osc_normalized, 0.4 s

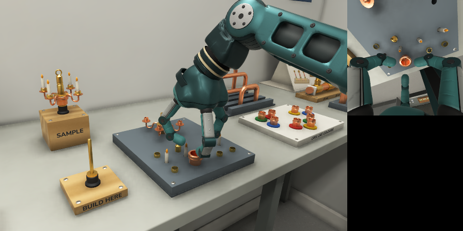R 423 -19 44, 1 0 -100, -93 -36 0, 43, tips 0 -30 136, 26 15 136, -26 15 136. Camera 164 362 286, 60 -72 -36, -76 -65 4

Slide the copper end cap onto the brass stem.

[0.006, -0.009, -0.082, 0.000, 0.000, 0.000, 0.42, 0.000, 0.000, 0.000, 0.000, 0.000, 0.000, 0.000, 0.000, 0.000]
